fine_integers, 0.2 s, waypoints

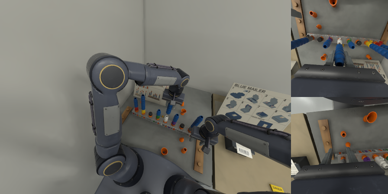R 321 -165 152, 0 0 -100, 0 100 0, 45. L 431 33 243, 0 0 -100, 0 100 0, 29. Base. Camera 44 31 742, 60 27 -75, 40 -92 0
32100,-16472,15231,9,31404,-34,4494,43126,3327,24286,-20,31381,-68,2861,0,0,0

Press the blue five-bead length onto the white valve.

32153,-16439,15181,-27,31396,-58,4494,43185,3407,21340,-23,31401,-41,8,72,9,9
